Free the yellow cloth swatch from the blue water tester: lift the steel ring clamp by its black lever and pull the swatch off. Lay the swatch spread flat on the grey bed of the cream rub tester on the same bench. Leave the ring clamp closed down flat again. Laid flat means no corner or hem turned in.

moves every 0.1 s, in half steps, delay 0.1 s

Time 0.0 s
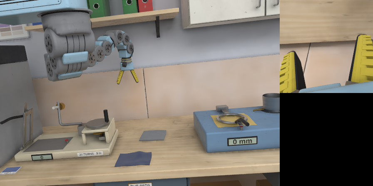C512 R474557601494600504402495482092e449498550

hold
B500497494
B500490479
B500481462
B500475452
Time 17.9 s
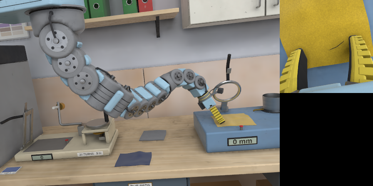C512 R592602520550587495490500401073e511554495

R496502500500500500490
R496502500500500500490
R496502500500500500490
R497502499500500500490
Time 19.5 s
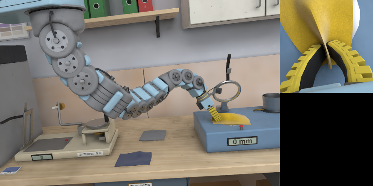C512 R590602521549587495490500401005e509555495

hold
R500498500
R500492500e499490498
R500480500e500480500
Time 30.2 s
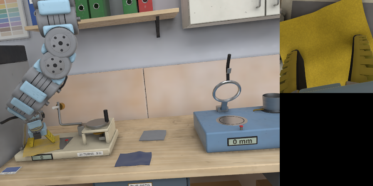C512 R355617531487587548596500527085e386545450

R503510501
R503510501
R500500500
hold
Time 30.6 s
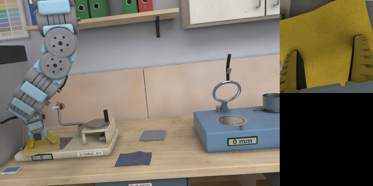C512 R355618531487587548596500527085e386546450

hold
hold
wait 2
R503502501
R503504501500500500490
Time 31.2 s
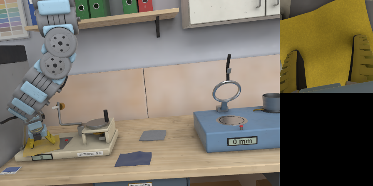C512 R355618531487587548596500527085e386546450

R502502499500500500490
R501502497500500500490
R501502497500500500490
R501500497500500500490
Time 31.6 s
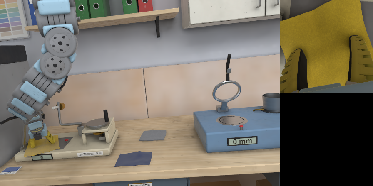C512 R355618532487586548596500527076e386545450

R501502497500500500490
R499502498500500500490
R499502498500500500490
R499502498498500501490
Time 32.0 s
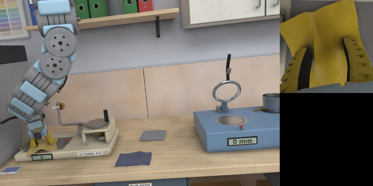C512 R355617531487586549596500527058e386545449

R501502497498500501490
R499502498500500500490
R499504498500500500490
hold
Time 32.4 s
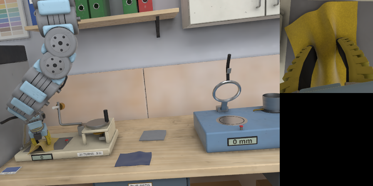C512 R355617531487587548596500527040e386545449

hold
R499502498500500500490
R499502498500500500490
R499502498500500500490
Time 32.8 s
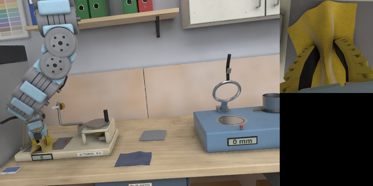C512 R355617531487587548596500527025e386545449

R500502500500500500490
hold
R500500500
R500500500500500500492
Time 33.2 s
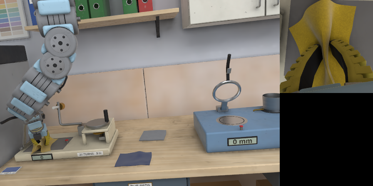C512 R355617531487586548596500527016e386545449

R500502500500500500492
hold
hold
hold
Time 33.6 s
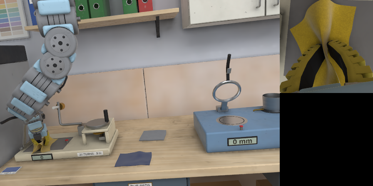C512 R355617531487587548596500527008e386545449

hold
hold
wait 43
R501502497
hold
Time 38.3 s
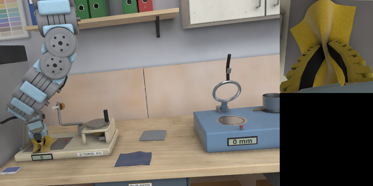C512 R355617531487587548596500527008e386545449

hold
hold
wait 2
R502490499
R504478500498504501500
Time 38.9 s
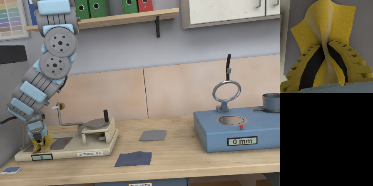C512 R355617531487587548596500527008e386545449

R507472506498508501500
R509472509500512500500
R511482510500514500500
R512494512499516498500
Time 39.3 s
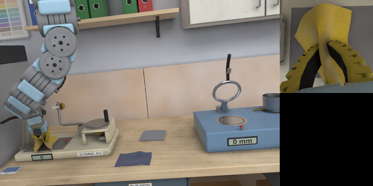C512 R357611532489587549598501520008e385542448

R515498513499518498500
R513498514500516500500
R514502511500516500500
R514502511500516500500
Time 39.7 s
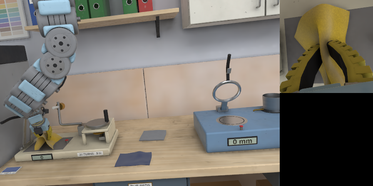C512 R360611535496587549600500508008e384542451

R512508508500514500500
R512516508500514500500
R509522505500510500500
R504520505500506500500
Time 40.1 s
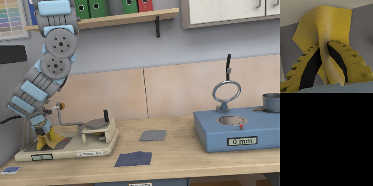C512 R363613537501587550600500497008e384543453

R504514503500504500500
hold
hold
R499500498
hold
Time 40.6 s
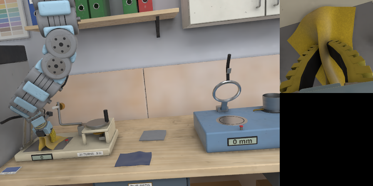C512 R363616537503587550600500494008e385544455

hold
R500502500
R500506500
R500510500
R500512500
